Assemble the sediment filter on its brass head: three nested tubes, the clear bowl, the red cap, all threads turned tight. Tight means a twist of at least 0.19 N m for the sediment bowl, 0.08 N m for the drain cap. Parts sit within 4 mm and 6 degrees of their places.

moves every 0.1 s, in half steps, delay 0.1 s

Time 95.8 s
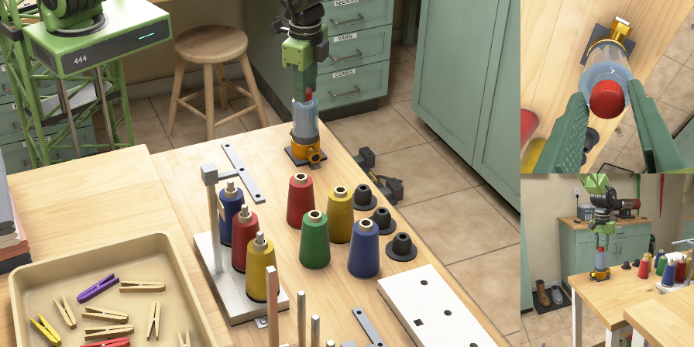C537 R519698579500600500545500589037e454562641

R500500500500418500500
R500500500500418500500
R500500500500418500500
R500500500500418500500
R500500500500418500500
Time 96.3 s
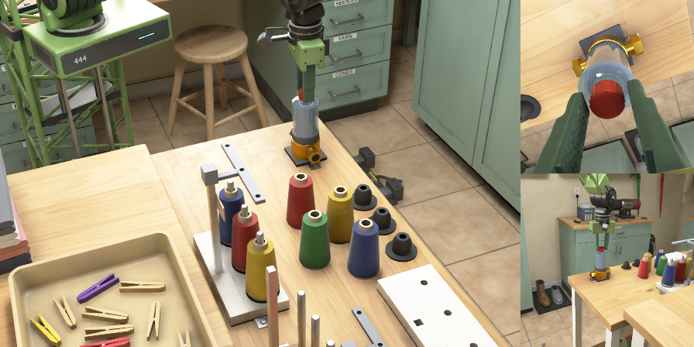C537 R519698579500600500464500593037e454562641

R500500500500418500500
R500500500500418500500
R500500500500418500500
R500500500500418500500
R500500500500418500500
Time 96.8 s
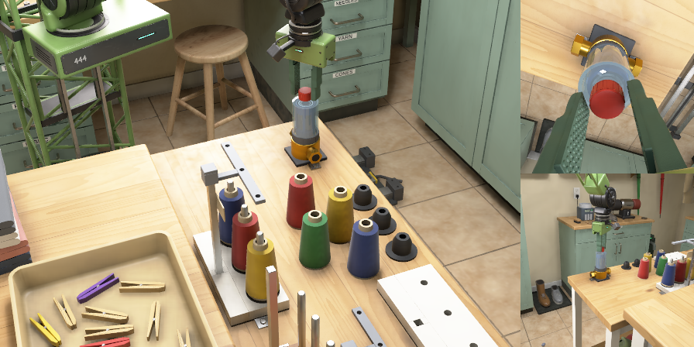C537 R519698579500600500409500541037e454562641

R500500500500418500500
R500500500500418500500
R500500500500418500500
R500500500501420502500
R500500500501420502500
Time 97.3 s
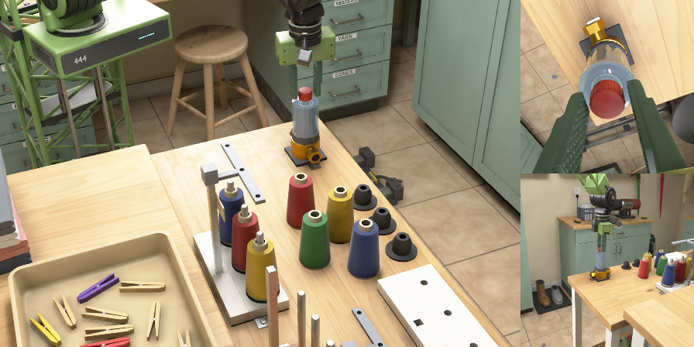C537 R519698579500600500406500466037e454562641

R500502500500418500500
R500500500500418500500
R500500500500418500500
R500500500500418500500
R499500498500418500500
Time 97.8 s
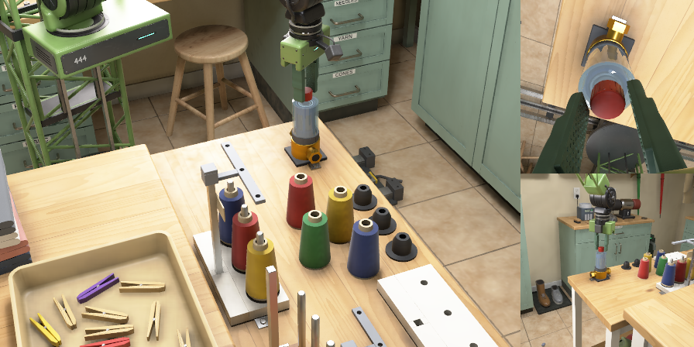C537 R519698579500600500456500410037e454562641

R500500500500418500500
R500500500500418500500
R500500500500418500500
R500500500500418500500
R500500500500418500500
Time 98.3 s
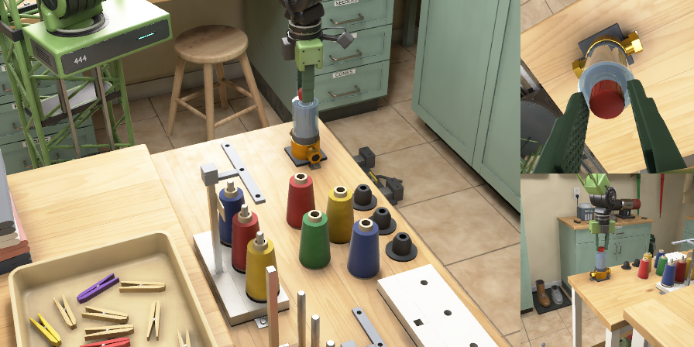C537 R519698579500600500531500405037e453562641

R500500500500418500500
R500500500501418502500
R500500500501418502500
R500500500500418500500
R500500500500418500500
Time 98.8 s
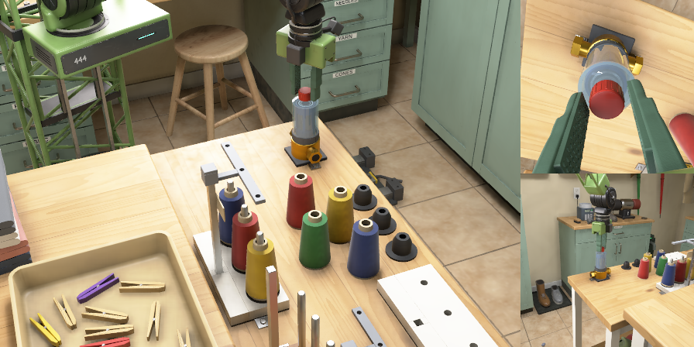C537 R519698579499600500585501447037e454562641

R500500500500418500500
R500500500500418500500
R500500500500418500500
R500500500500422500500
R500500500500432500500
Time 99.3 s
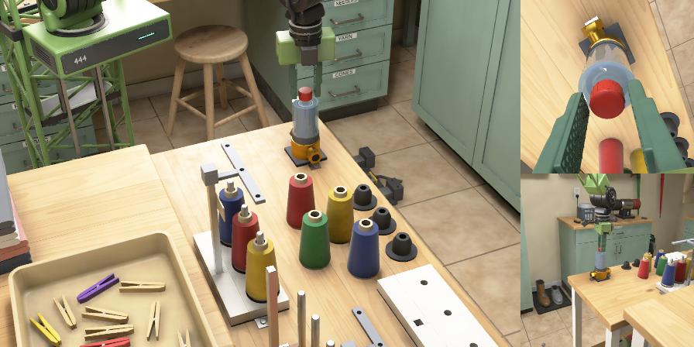C537 R519698579499600500596501529037e454562641

R500500500500446500500
R500500500500470500500
hold
hold
R500500500500502500463
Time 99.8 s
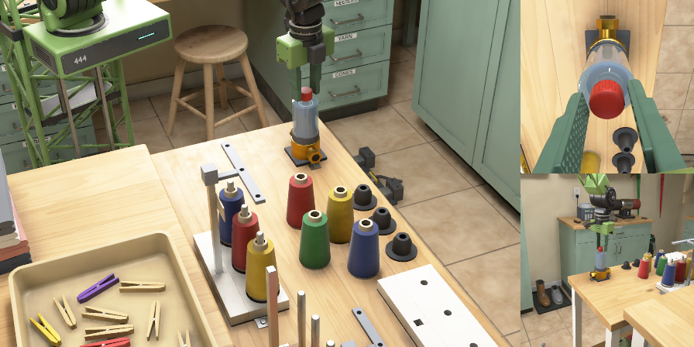C537 R519698579499600500582501558037e454562641

hold
hold
hold
R500500500500508500500
R500500500500536500500
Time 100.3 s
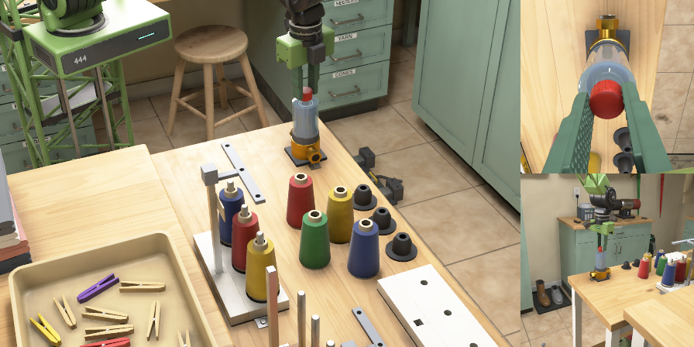C537 R519698579499600500582501557027e454562641

R500500500500566500500
R500500500500580500500
R500500500500582500500
R500500500500582500500
R500500500500582500500
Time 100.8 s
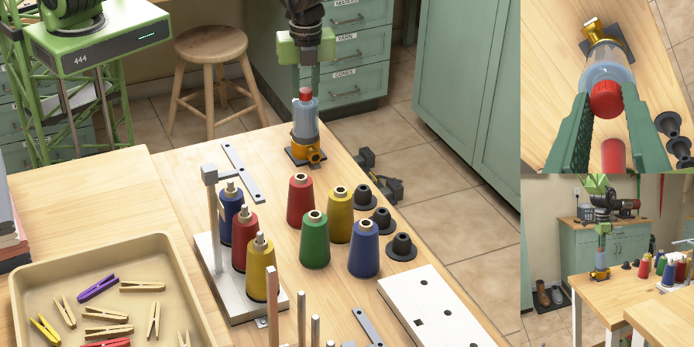C537 R519698579499600500600501496027e454562641

R500500500499582498500
R500500500499582498500
R500500500500582500500
R500500500500582500500
R500500500500582500500
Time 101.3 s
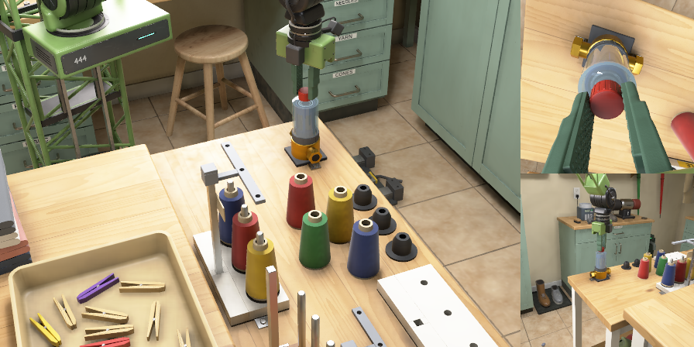C537 R519698579500600500569500427027e454562641

R500500500500582500500
R500500500500582500500
R500500500500582500500
R500500500500582500500
R500500500498582501500
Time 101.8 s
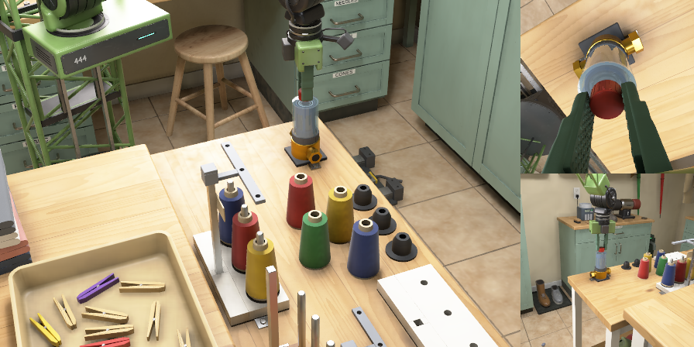C537 R519698579500600500499500400027e454562641

R500500500498582501500
R500500500500582500500
R500500500500582500500
R500500500500582500500
R500500500500582500500
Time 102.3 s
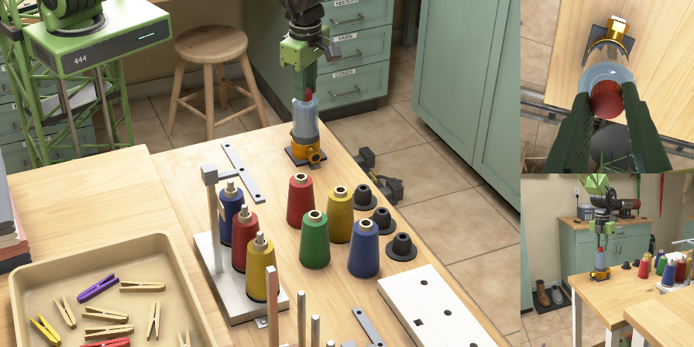C537 R519698579500600500429500429027e454562641

R500500500500582500500
R500500500500582500500
R500500500500582500500
R500500500498582501500
R500500500498582501500
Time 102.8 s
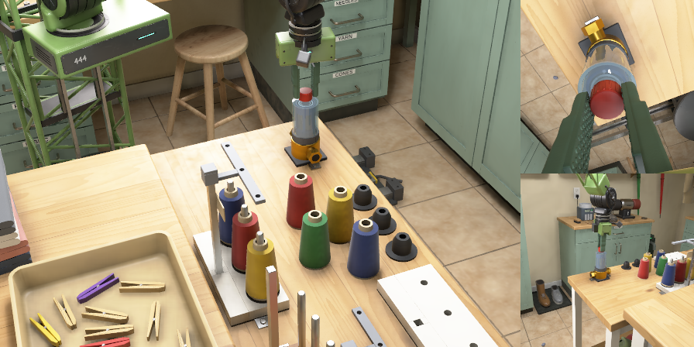C537 R519698579500600500400500491027e454562641

R500500500500582500500
R500500500500582500500
R500500500500582500500
R500500500500582500500
R500500500500582500500
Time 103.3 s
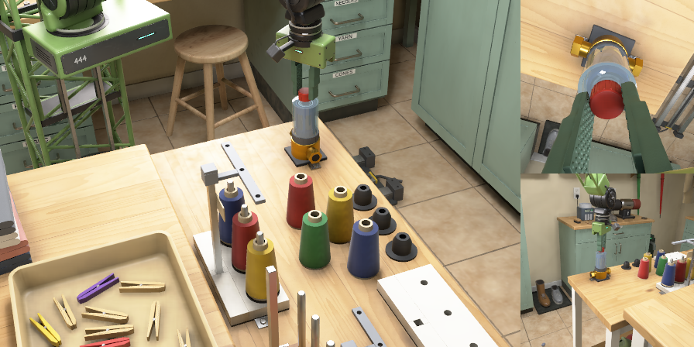C537 R519698579500600500427500569027e454562641

R500500500500582500500
R500500500500582500500
R500500500500582500500
R500500500500582500500
R500500500500582500500
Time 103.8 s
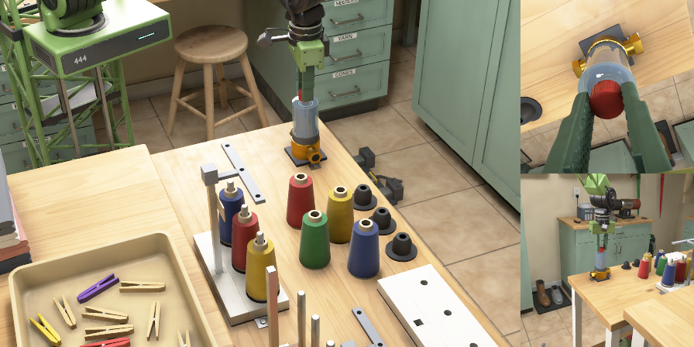C537 R519698579500600500496500600027e454562641

R500500500500578500500
R500500500500566500500
R500500500500548500500
R500500500500526500500
hold
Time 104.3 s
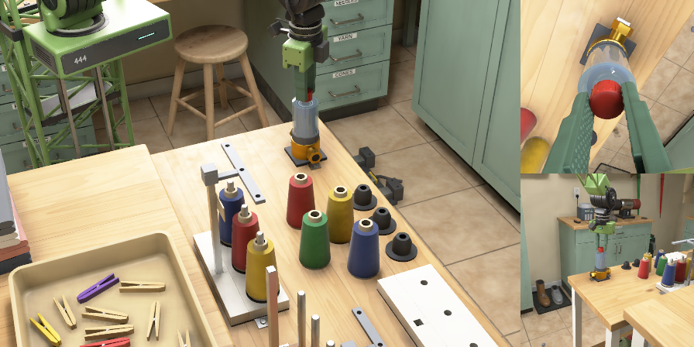C537 R519698579500600500550500587027e454562640

hold
R500500500500500500510
hold
hold
hold
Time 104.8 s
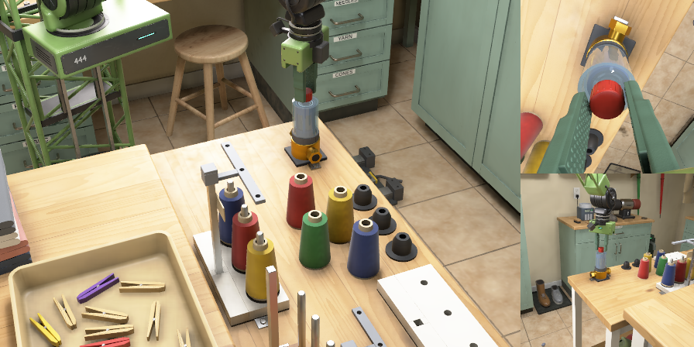C537 R519698579500600500553500585036e454562640

R500500500500496500500
R500500500500472500500
R500500500500440500500
R500500500500422500500
R500500500500416500500
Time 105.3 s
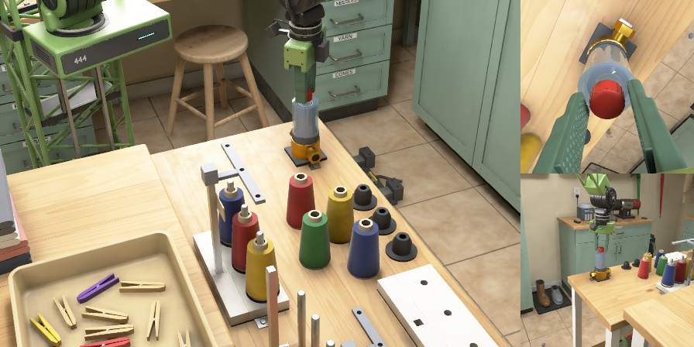C537 R519698579500600500526500597037e454562641

R500500500500416500500
R500500500500418500500
R500500500500418500500
R500500500500418500500
R500500500500418500500
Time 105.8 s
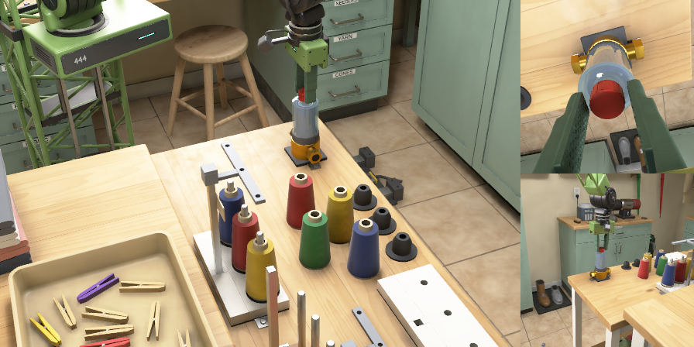C537 R519698579500600500457500590037e454562641

R500500500500418500500
R500500500500418500500
R500500500500416500500
R500500500500416500500
R500500500500418500500
